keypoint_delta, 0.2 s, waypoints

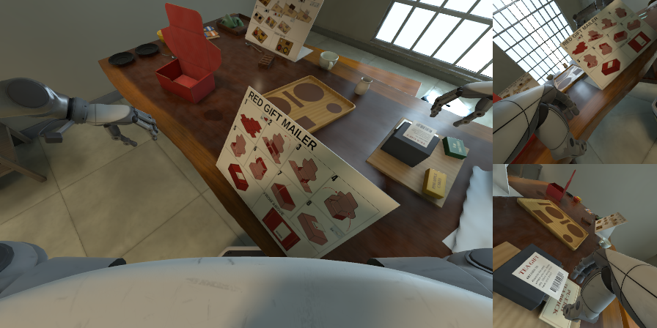R 680 422 456, 1 100 0, -64 1 77, 50, tips 13 18 134, 25 84 136, 6 84 136, -12 84 132. L -329 432 370, 15 99 7, -89 17 -42, 49, tips 13 -18 134, 25 -83 136, 7 -83 135, -12 -84 131. Base. Head 0 57. Camera 555, 0 84 54, 100 0 0

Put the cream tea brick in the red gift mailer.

R500500500514501483486501517t497482499i501522496m500513498r500507500 L500500500t500500500i500500500r500500500 B500500500 E501500
